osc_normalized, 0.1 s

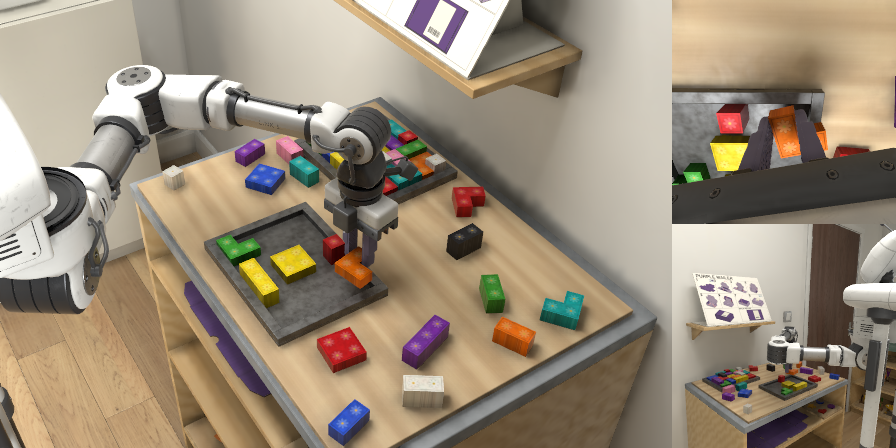R 690 -17 75, 0 -1 -100, 23 -97 1, 26. Base. Camera 148 -792 953, 41 64 -65, 84 -54 0

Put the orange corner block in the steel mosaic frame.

[-0.014, 0.010, -0.023, 0.008, 0.010, -0.104, 0.73, 0.000, 0.000, 0.000]
